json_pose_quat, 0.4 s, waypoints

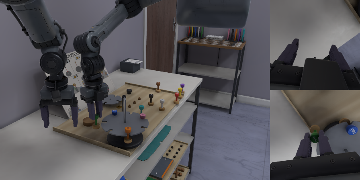R 403 22 940, 0 0 -100, -50 -87 0, 22. L 427 208 1001, 0 0 -100, -92 -40 0, 82. Base. Camera -46 821 1420, 31 -87 -38, -94 -34 0
{"right": {"position": [0.403, 0.022, 0.940], "rotation": [0.002, -0.966, 0.259, 0.000], "gripper": 0.022}, "left": {"position": [0.427, 0.208, 1.001], "rotation": [0.002, -0.837, 0.547, -0.002], "gripper": 0.082}, "base": [0.000, 0.000, 0.000]}

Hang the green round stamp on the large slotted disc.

{"right": {"position": [0.384, 0.016, 0.940], "gripper": 0.001}, "left": {"rotation": [0.002, -0.837, 0.547, -0.001]}}
